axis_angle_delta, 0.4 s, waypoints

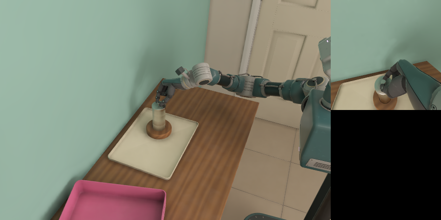R 663 -83 170, 36 49 -80, 80 -60 0, 4, tips 15 32 124, 16 58 125, 7 45 63, -11 42 56, -22 42 51. Base. Camera 325 916 1002, 23 -73 -64, -95 -31 1

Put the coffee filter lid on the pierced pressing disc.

position: 0.0 -0.1 0.7; rotation: -0.41 0.42 -0.81 0.1; gripper: 0.8; thumb: 0.0 -0.3 0.0; index: 0.0 0.2 0.0; middle: 0.0 0.0 0.0; ring: 0.0 0.0 0.0; little: 0.1 0.0 0.0
base: 0.0 0.0 0.0
